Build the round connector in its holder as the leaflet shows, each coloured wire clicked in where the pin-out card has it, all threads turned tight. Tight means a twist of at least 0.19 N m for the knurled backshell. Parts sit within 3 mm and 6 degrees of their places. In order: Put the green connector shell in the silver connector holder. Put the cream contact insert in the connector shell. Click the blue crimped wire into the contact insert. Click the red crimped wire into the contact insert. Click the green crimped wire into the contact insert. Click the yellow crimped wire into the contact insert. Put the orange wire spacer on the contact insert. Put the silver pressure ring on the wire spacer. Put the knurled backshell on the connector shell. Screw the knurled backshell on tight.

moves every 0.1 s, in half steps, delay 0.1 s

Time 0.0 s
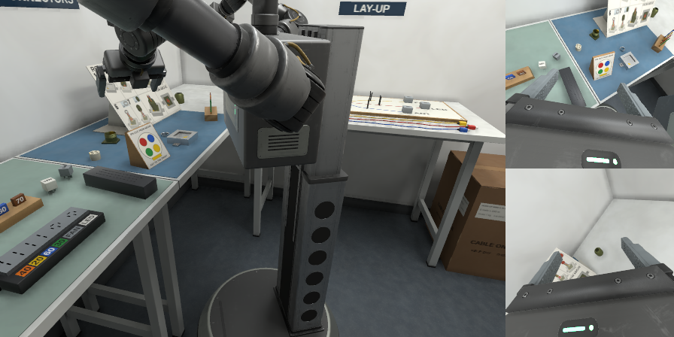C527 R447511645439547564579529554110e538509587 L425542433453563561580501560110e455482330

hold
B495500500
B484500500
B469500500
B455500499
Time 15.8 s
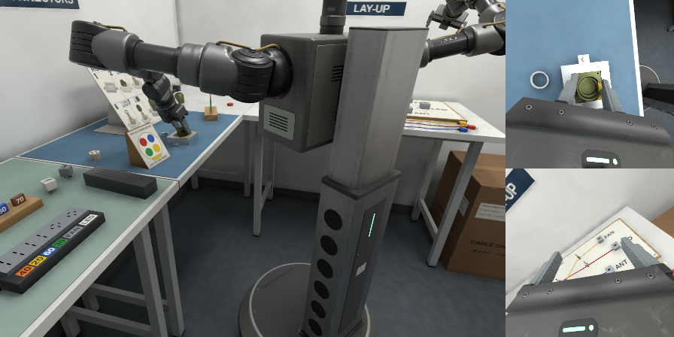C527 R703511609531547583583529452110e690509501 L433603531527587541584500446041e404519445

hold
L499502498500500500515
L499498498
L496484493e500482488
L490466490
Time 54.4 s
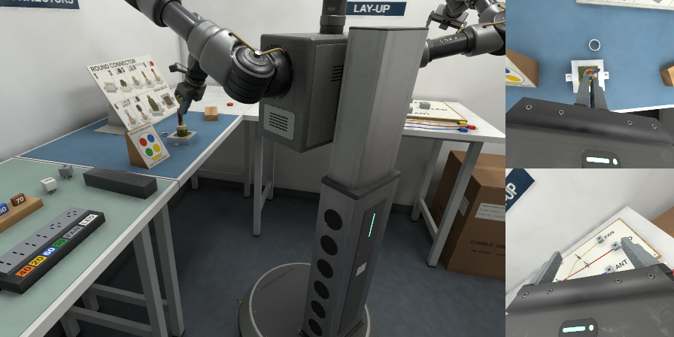C527 R703511609531547583583529452110e690509501 L434584526458588523548499588005e427487478

L500512500
L500512500
L500510500
L499510498
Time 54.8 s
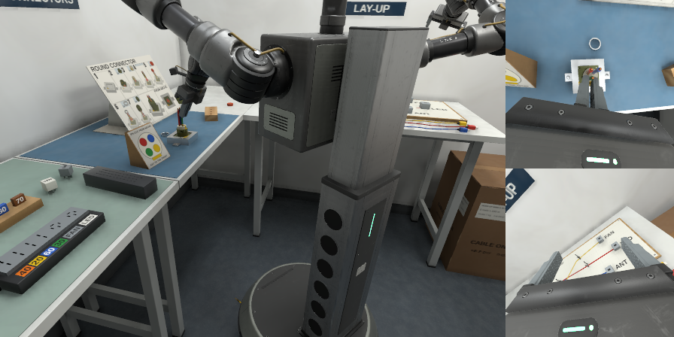C527 R703511609531547583583529452110e690509501 L434586526458588523548499588005e426489479

L499512498
L500512500
L500514500
hold
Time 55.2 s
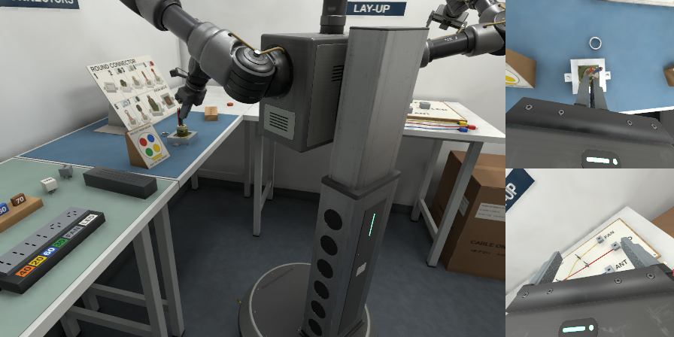C527 R703511609531547583583530452110e690509501 L434587526457587524548499588005e426490480

hold
L498512501499500498500
hold
hold
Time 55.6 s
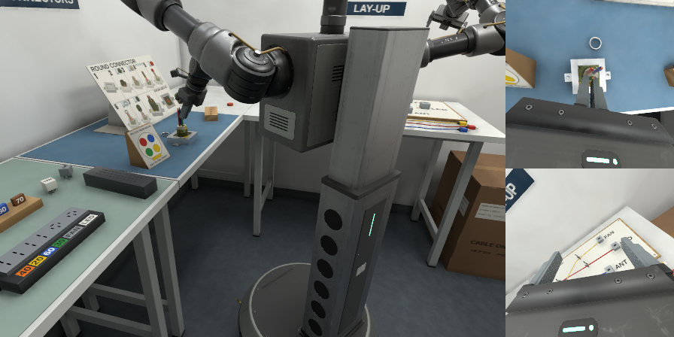C527 R703511609531547583583530452110e690510501 L434588526457587524548500588005e427490480

L497506499499500498510
L499500498499500498508
L504486495
L511466491499502498500e512466484
L510438490499508498500
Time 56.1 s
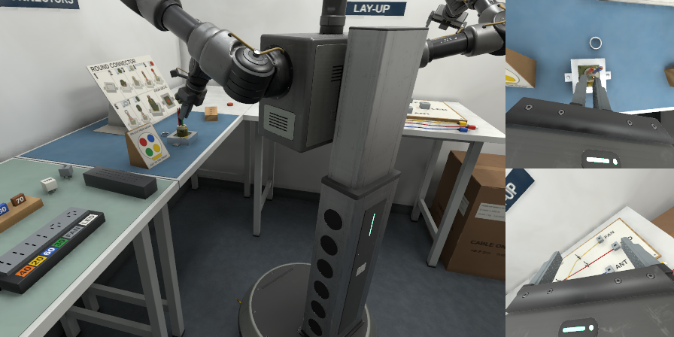C527 R702511609531547583583529452110e690509501 L434586525458587523548500588013e428487478

L502418487498514497500
L485406478495530496500
L470412464492546493500
L452438449493552492500
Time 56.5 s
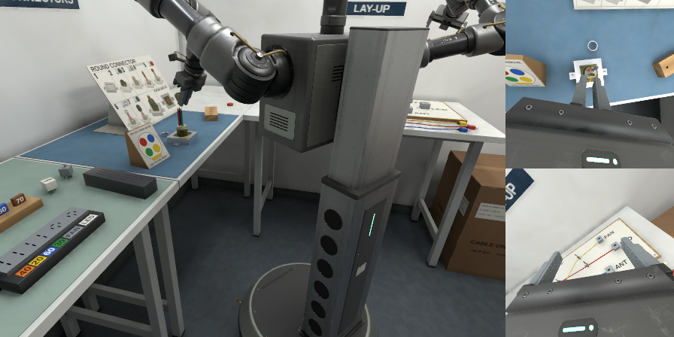C527 R703512609531547583583529452110e690509501 L434569522463589527561501579013e424478458

L446470441496548493500e449528352
L452490449496538498500
L467494466497528499500
L484498484
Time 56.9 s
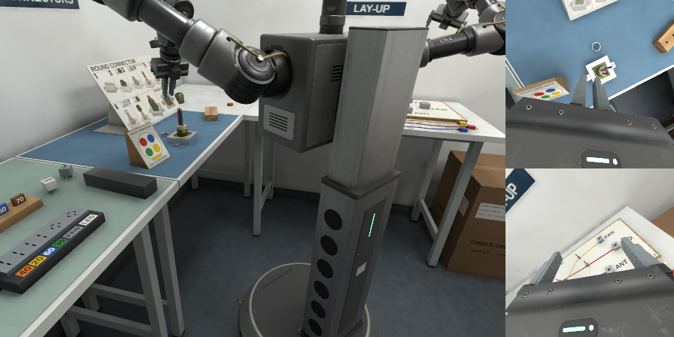C527 R702511608531547583583529453110e690509501 L424563511476591534582500557013e415484434

L495498496500504500500
hold
L500500500
hold
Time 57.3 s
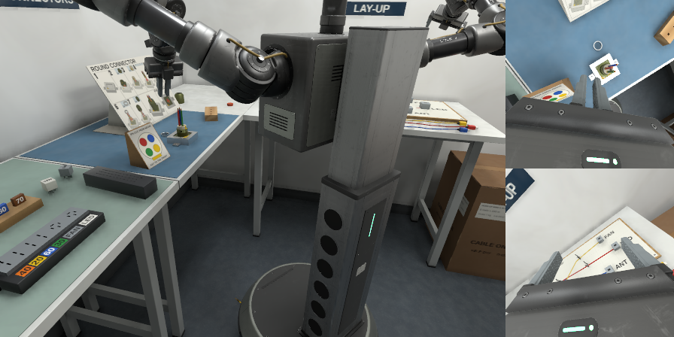C527 R703511609531547583583529452110e690509501 L423563510478591535584500554013e415485432

hold
hold
B493500506
B482500518
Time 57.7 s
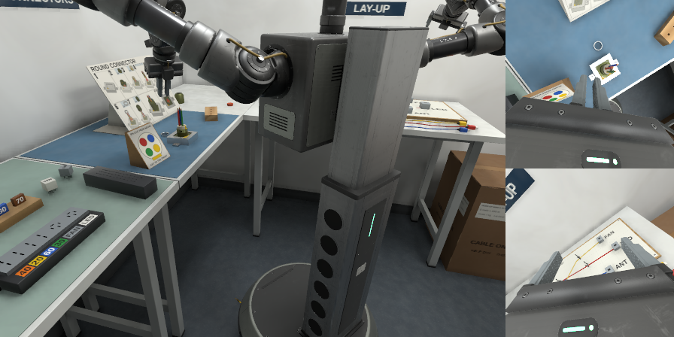C527 R702511609530547583583529453110e690509501 L423563510478591534584500555013e415485431

B468499533
R504496491 L503494489 B457498544
B447497553
R501500497 B440497559
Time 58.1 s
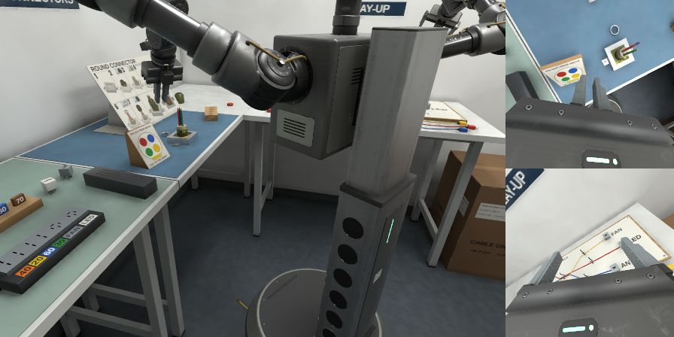C527 R694511613520547586588529463110e696509504 L429563479474591531577500564013e431485401

L502500499 B436496563
B435496565
B436496564
B441497557
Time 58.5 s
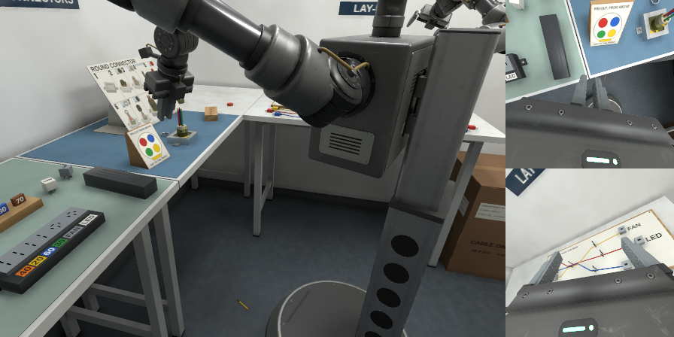C527 R681511616504547588594529480110e703509510 L446563435468591526563500578013e463485358

B449497550
B458498542
R497502504 B470499530
B483499516
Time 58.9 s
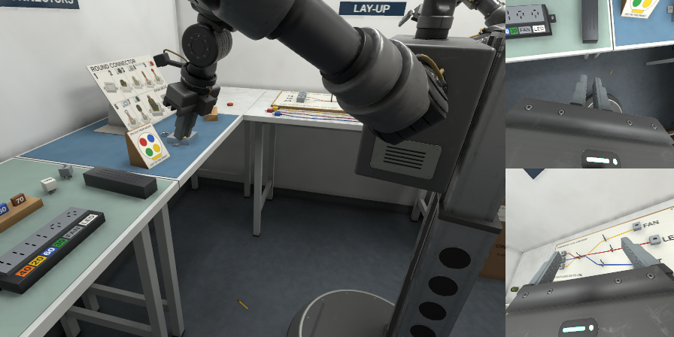C527 R673511616492547588595530493110e708509514 L464562406465591522552500585013e489485333

R500500502 L496502506
hold
hold
hold
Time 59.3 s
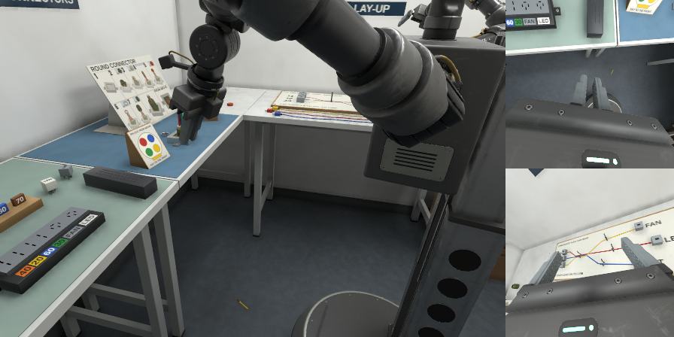C527 R673511617492547588595529493110e709509514 L463563406465591521552500585013e491485332

hold
hold
hold
hold
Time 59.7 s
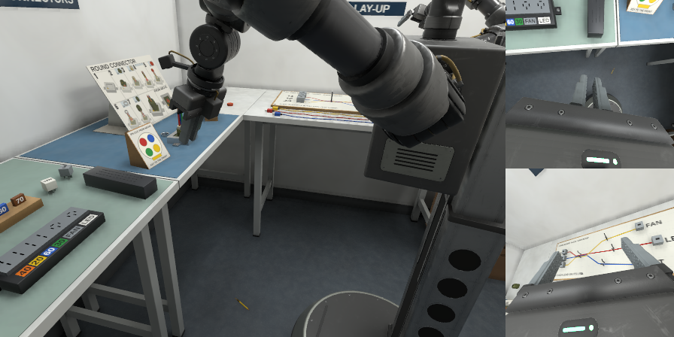C527 R673511617492547588595529493110e709509514 L464563406465591521552500586013e491485332

hold
hold
B500500500
R498502500
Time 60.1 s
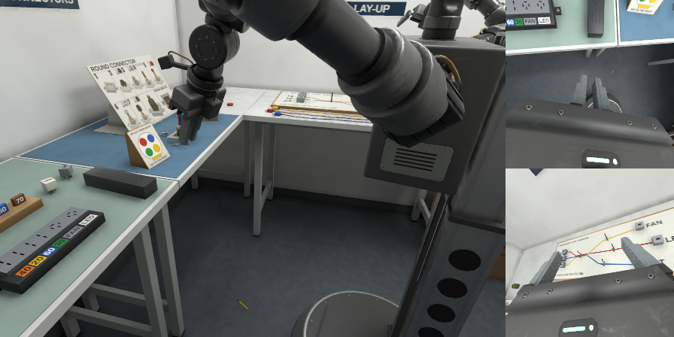C527 R673511617492547588595529493110e708509514 L464563406465591521552500586013e491485332

R488508505498496500500
R475516510498492500500
R459524517496490498500
R443532520494486498500
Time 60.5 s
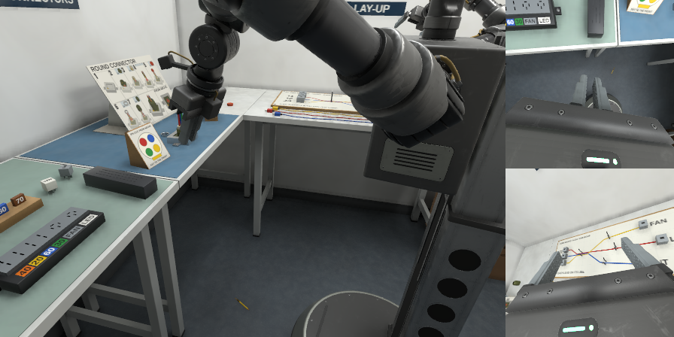C527 R668514618488549587596529497110e708510517 L464563406465591521552500586013e491485332

R427540523492480499500e483514549
R411548524492476497500e480522558
R395556523492472497500e473524566
R379562521490470497500e467524570
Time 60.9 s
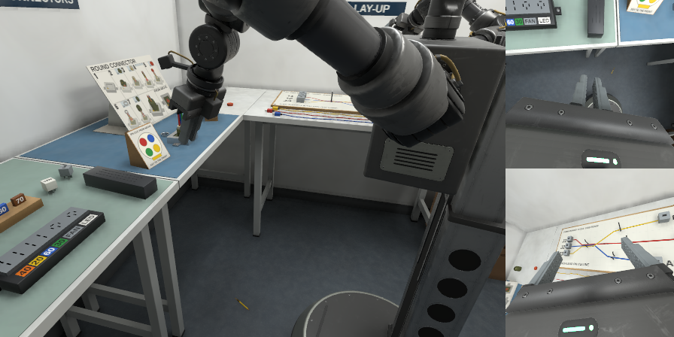C527 R651523623476554581596527511110e704514528 L464563406465591521552500586013e491485332

R363566514490466497500e459526577
R350570507488462495500e452526582
R337572495488458495500e444530584
R324574482490454495500e432532587
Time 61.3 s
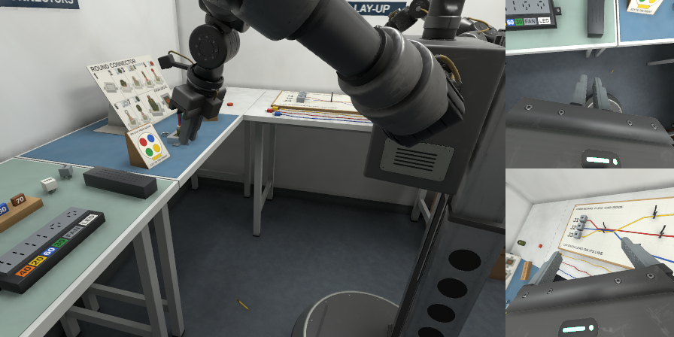C527 R621537625458561567591526533110e694519545 L464563406465591521552500586013e491485332

R315572467490450495500e424532586
R308572449490446495500e414530584
R305570432491446493500e402530583
R307568413493446492500e391528578
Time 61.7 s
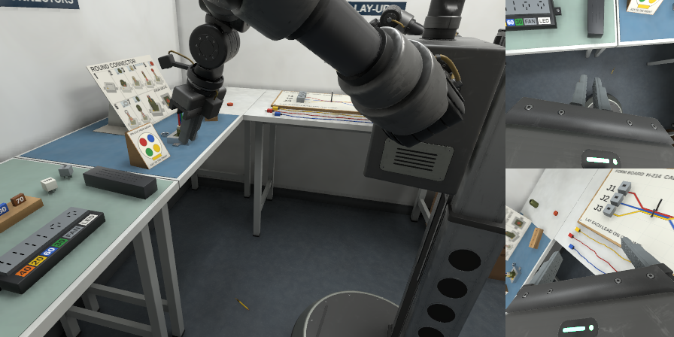C527 R582552616440567544574526562110e676525562 L464563406465591521552500586013e491485332

R312564397492446495500e381526571
R319560380490448495500e374522561
R330556370488454495500e365520552
R342552361485462493500e359512542 Le500498500
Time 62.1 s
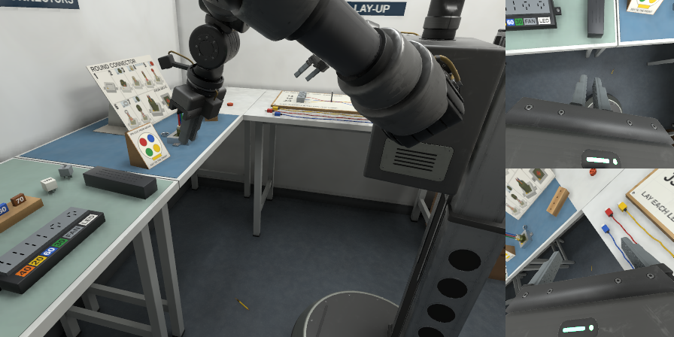C527 R545565593432572517549528582110e650530576 L464563406465591521552500586013e491484332

R356548356483470491500e356504532
R372540355485478491500e353492520 Le502500500
R388538358487484489500e356482506
R404532362489488487500e355474494
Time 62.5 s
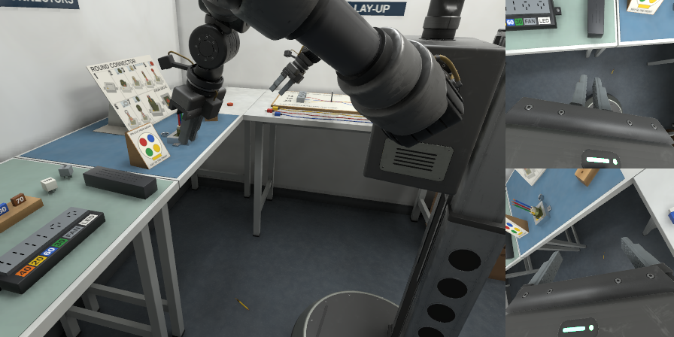C527 R518574564436577497537533587110e620529580 L464563406465591521552500586013e491484332

R421530367493492484500e361464484
R435528374499494484500e364456471
R448526385503496486500e375454463
R459522397507498487500e384450454
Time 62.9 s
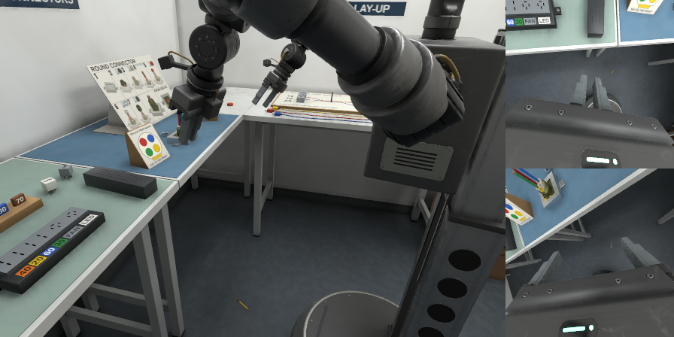C527 R503580538446584493537531588110e593521575 L464563406465591521552500586013e491484332

R467520408509498487500e394444447
R476520421513500489500e402444441
R481518435515502491500e413446438
R486516445516502493500e423452437
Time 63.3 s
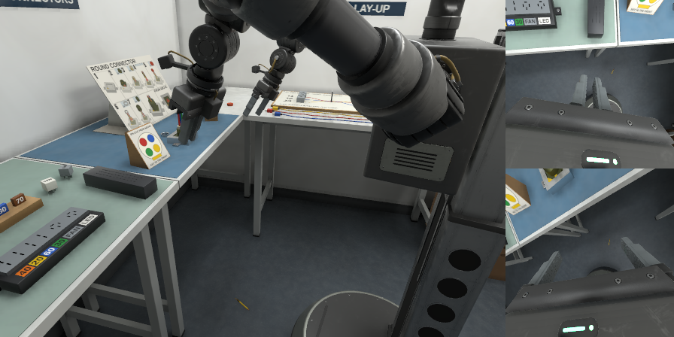C527 R498584522452588501539520590110e572510564 L464563406465591521552500586013e491484332

R489512457516502495500e436452438
R494510466516502497500e446454440
R496508474516504497500e454458443
R497504480514504499500e460466445
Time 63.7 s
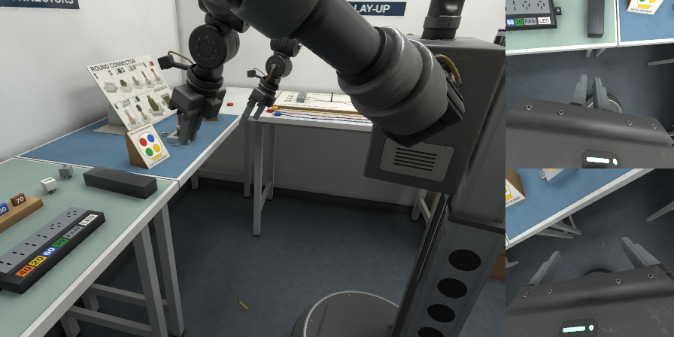C527 R496587514455589511541509591110e560501551 L464563406465591521552500586013e491484332

R495504486512502499500e468470450
R497502490510502501500e475474458
R498500494510502501500e480480465
R500500496
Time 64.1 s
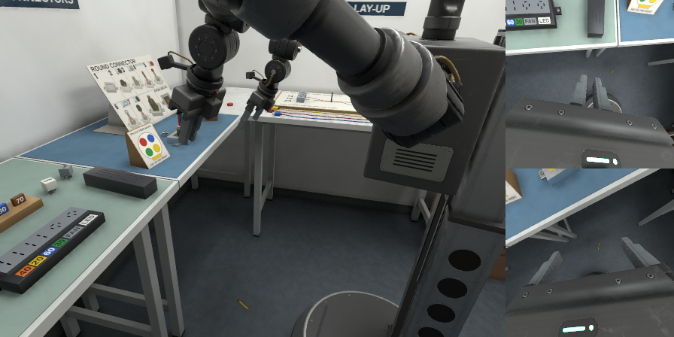C527 R495587512455587519543502590110e554495542 L464563406465591521552500586013e491484332

R500500498504502500500
R500500500
R500500500502500500500
hold
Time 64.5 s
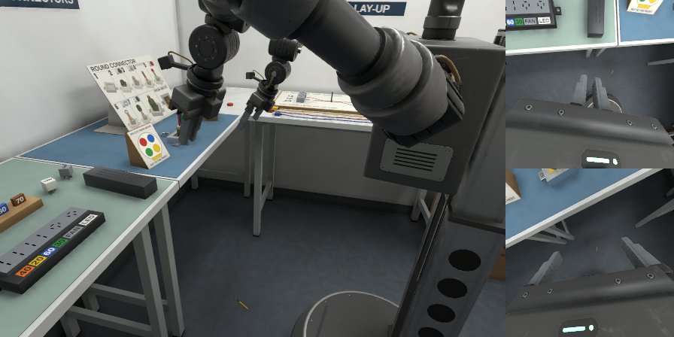C527 R495587512455587521543500590110e553495540 L464563406465591521552500586013e491484332

R500500500
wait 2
R500502500 L500502500
R500508500e502502496 L500508500e498510500
R500516500e502510496 L500516500e500520500
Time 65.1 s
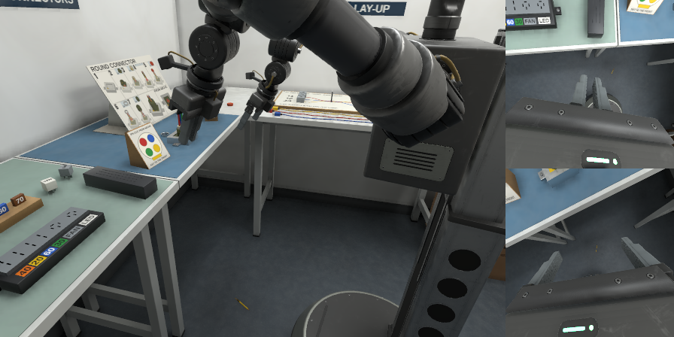C527 R495588512455587522543500590110e553495540 L464563406465591521552500586013e491485332

R500522500e502520498 L500524500e500526500
R500528498e500530500 L500528500e500530500
R500534500e500536500 L500534500e500536500
R500544500e500544500 L500542500e500542500
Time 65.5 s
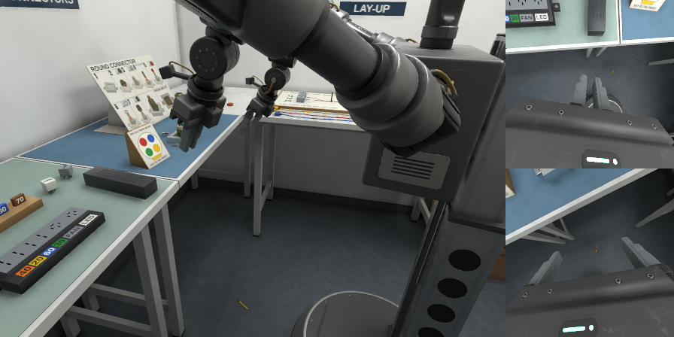C527 R495595512455587522543500590110e553501540 L464570406465591521552500586013e491491332

R500548500e500546500 L500548500e500546500
R500552500e498550500 L500554500e498550500
R502556500e496554502 L502558500e496552500
R500550500e498550502 L500550500e498548500
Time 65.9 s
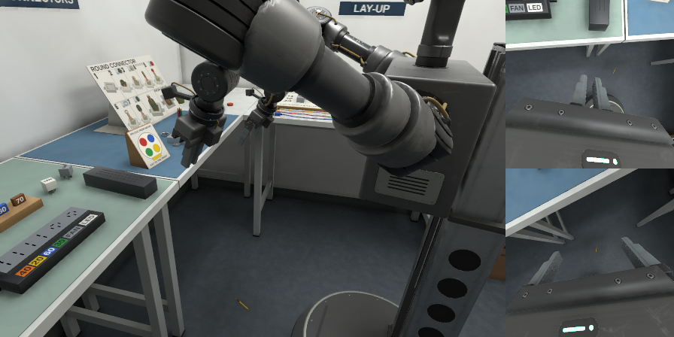C527 R495605512455587522543500590110e553511540 L464580406465591521552500586013e490501332

R500546500e500546500 L500544500e500546500
R500544500e502544500 L502544500e500546500
R502544500e500544500 L502544500e500546500
R500544500e500544500 L500544500e500544500
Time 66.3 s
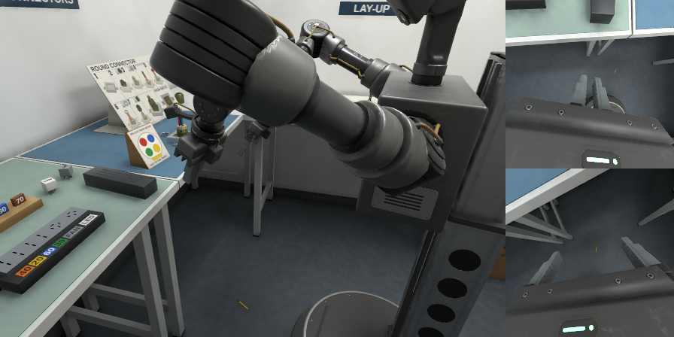C527 R495614512455587522543500590110e553520540 L464589406465591521552500586013e490511332

R500546500e500546500 L500546500e500544500
R500546500e500546500 L500546500e500546500
R500544500e500544500 L500544500e500546500
R500544500e500546500 L500544500e500546500
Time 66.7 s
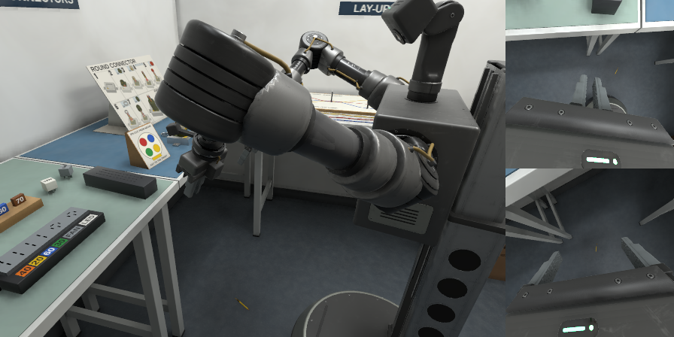C527 R495623512455587522543500590110e553530540 L464599406465591521552500586013e490520332

R500544500e500544500 L500544500e500544500
R502544500e500544500 L500542500e500544500
R500542500e502542500 L500540500e500542500
R500544500e500544500 L502544500e500544500
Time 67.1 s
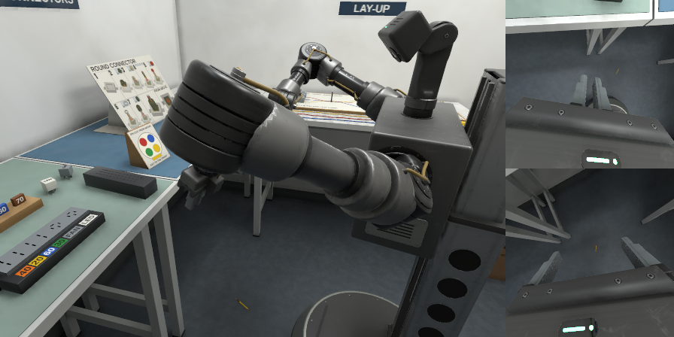C527 R495632512455587522543500590110e553539540 L464608406465591521552500586013e490529332

R500544500e500544500 L502546500e500544500
R500544500e500544500 L500546500e500544500
R500540500e502542500 L500542500e500542500
R500540500e502542500 L500540500e500542500
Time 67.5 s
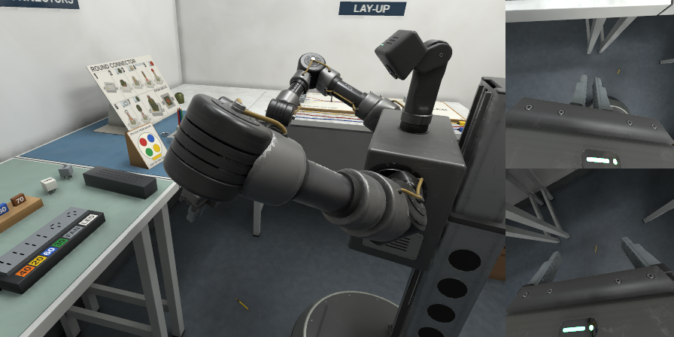C527 R495641512455587522543500590110e553548540 L464617406465591521552500586013e490538332

R502544500e500546500 L500544500e500544500
R500546500e500546500 L500544500e500544500
R500544500e500544500 L500542500e500544500
R500544500e500544500 L502542500e500544500
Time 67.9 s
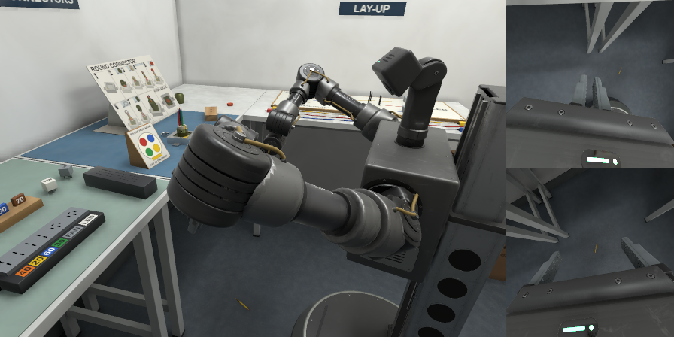C527 R495650512455587522543500590110e553557540 L464626406465591521552500586013e490547332

R502542500e500542500 L502542500e500544500
R500544500e500544500 L500546500e500544500
R500544500e500544500 L500546500e500544500
R500546500e500546500 L500546500e500544500
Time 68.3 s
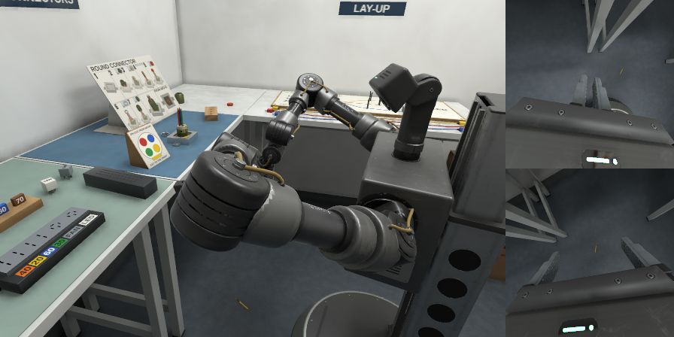C527 R495659512455587522543500590110e553566540 L464635406465591521552500586013e490556332

R500544500e500544500 L500542500e500544500
R500542500e500544500 L500542500e500544500
R500540500e502542500 L500540500e500544500
R500544500e500544500 L500546500e500546500
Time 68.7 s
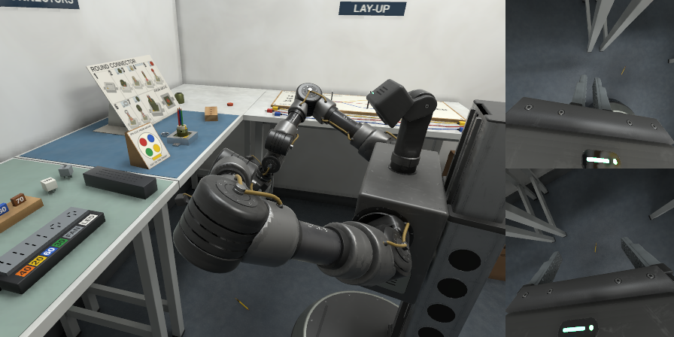C527 R495668512455587522543500590110e553575540 L464644406465591521552500586013e490565332

R500544500e500544500 L500544500e500544500
R500546500e500544500 L500544500e500544500
R500544500e500544500 L500544500e500544500
R502544500e500544500 L502544500e500544500
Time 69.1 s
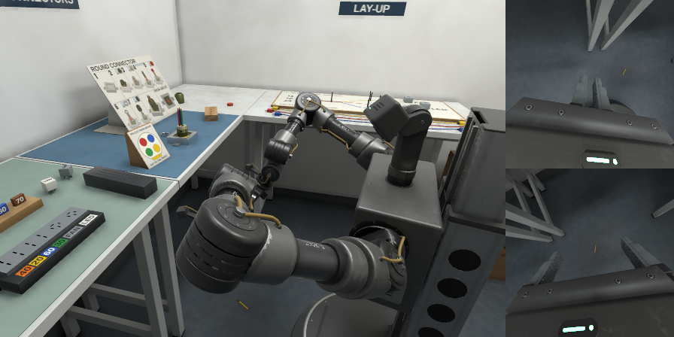C527 R495677512455587522543500590110e553584540 L464653406465591521552500586013e490574332

R500540500e502542500 L500542500e500542500
R500536500e502538500 L500536500e502540500
R500530500e504534500 L500530500e504536500
R500524500e504528500 L500524500e504528500
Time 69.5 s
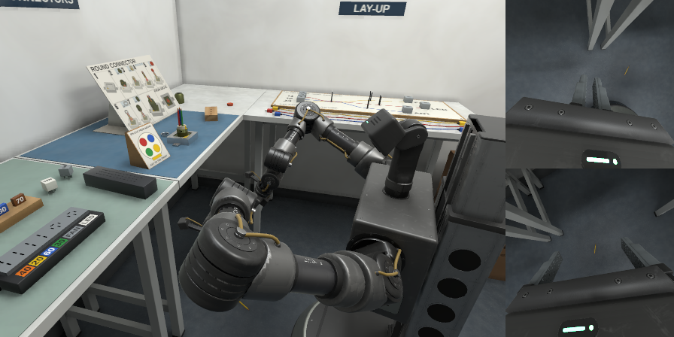C527 R495685512455587522543500590110e553592540 L464660406465591521552500586013e491582332

R500516500e502518500 L500516500e502518500
R500508500 L500508500e500510500
hold
hold
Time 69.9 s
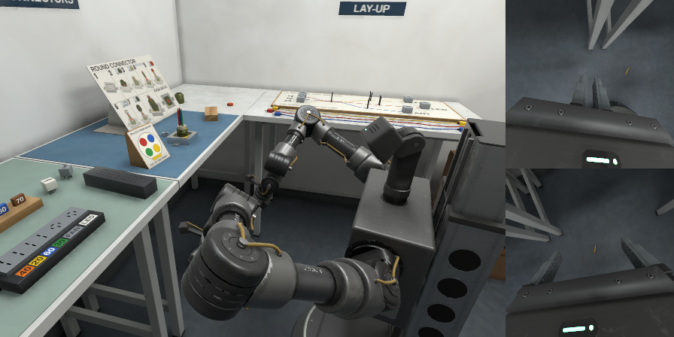C527 R495687512455587522543500590110e553594540 L464663406465591521552500586013e491585332

hold
R500504500 L502504500
R500514500e500514500 L500512500e500512500
R500528500e500526500 L500526500e500526500
R500542500e500540500 L500540500e500540500
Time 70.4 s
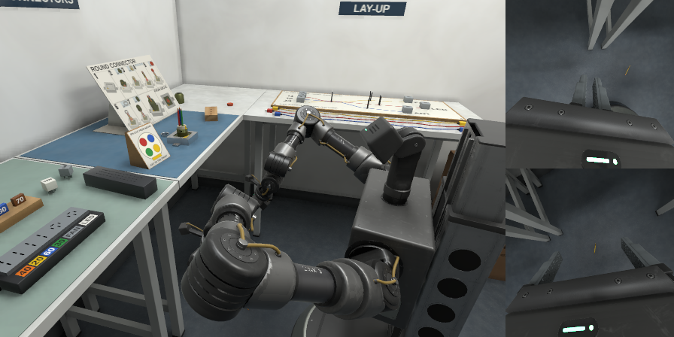C527 R495689512455587522543500590110e553597540 L464664406465591521552500586013e491587332

R500550500e498548500 L500552500e496548500
R500554500e496552502 L500554500e496550502
R500548500e498548502 L500550500e498546500
R500544500e500544500 L500544500e500544500
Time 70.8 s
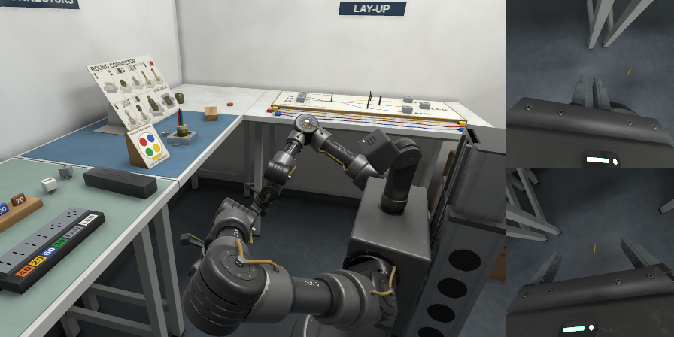C527 R495699512455587522543500590110e553607540 L464674406465591521552500586013e490597332

R502542500e502542500 L500542500e500544500
R502546500e500546500 L500546500e500546500
R500548500e500548500 L502548500e500546500
R500546500e500546500 L502546500e500546500
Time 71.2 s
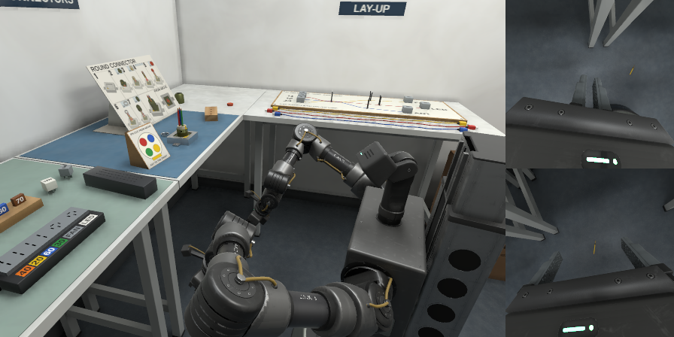C527 R495708512455587522543500590110e553616540 L464684406465591521552500586013e490606332

R500544500e500544500 L500542500e500544500
R500540500e500542500 L500540500e500542500
R500538500e502540500 L500540500e500542500
R500534500e504536500 L500534500e504538500
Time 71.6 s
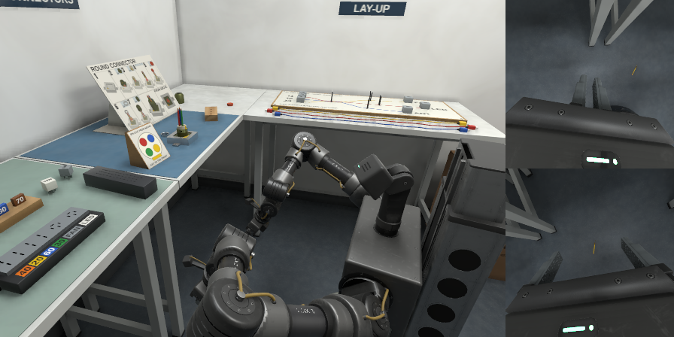C527 R495717512455587522543500590110e553625540 L464692406465591521552500586013e490615332

R500520500e504524500 L500520500e506526500
hold
hold
hold
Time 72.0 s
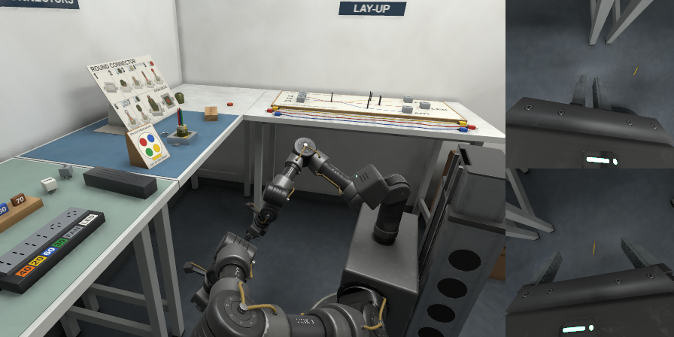C527 R495720512455587522543500590110e553627540 L464696406465591521552500586013e491618332

hold
R500502500
R500504500500500500495
R500518500500502502500
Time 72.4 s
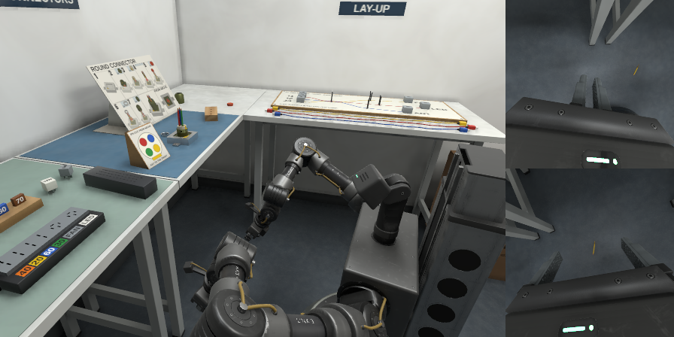C527 R495721512455587522543500590110e553628540 L464696406465591521552500586013e491618332

R500538498502504504486
R500572496504508506500
R498602496507512508486
R498624496509514509500e439594458
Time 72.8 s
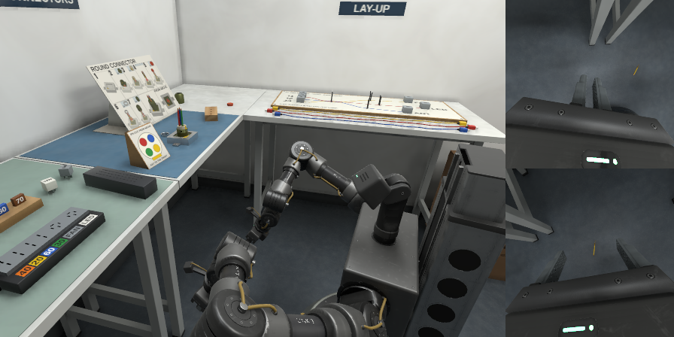C527 R495731511454585525547499588087e546638537 L464696406465591521552500586013e491618332

R498634494509514511485e438608446
R495638492509514513500e447638454
R495640492509516513486e465654460
R498642494509516513500e475648454
